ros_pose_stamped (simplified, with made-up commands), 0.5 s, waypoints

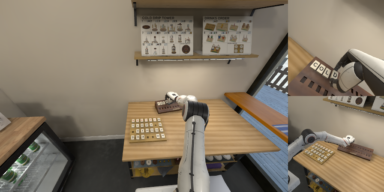R 914 -179 110, 42 8 -90, 89 15 43, 18, tips 22 40 176, 22 94 178, 9 64 89, -14 61 80, -31 59 73. Base. Camera 32 149 805, 82 -6 -57, -7 -100 0
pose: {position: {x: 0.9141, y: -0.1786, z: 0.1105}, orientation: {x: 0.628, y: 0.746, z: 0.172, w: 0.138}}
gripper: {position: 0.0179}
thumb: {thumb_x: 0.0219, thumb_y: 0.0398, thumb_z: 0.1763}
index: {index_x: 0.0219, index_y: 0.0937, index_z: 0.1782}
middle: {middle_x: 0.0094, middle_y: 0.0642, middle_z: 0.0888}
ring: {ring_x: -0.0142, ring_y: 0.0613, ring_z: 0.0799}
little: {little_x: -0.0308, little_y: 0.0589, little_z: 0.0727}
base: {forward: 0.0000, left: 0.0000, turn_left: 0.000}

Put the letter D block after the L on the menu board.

pose: {position: {x: 0.9145, y: -0.1769, z: 0.1114}, orientation: {x: 0.628, y: 0.745, z: 0.173, w: 0.139}}
gripper: {position: 0.0028}
thumb: {thumb_x: 0.0228, thumb_y: 0.0512, thumb_z: 0.1737}
index: {index_x: 0.0236, index_y: 0.0807, index_z: 0.1752}
middle: {middle_x: 0.0094, middle_y: 0.0642, middle_z: 0.0887}
ring: {ring_x: -0.0144, ring_y: 0.0617, ring_z: 0.0795}
little: {little_x: -0.0302, little_y: 0.0589, little_z: 0.0727}
base: {forward: 0.0001, left: 0.0000, turn_left: 0.001}
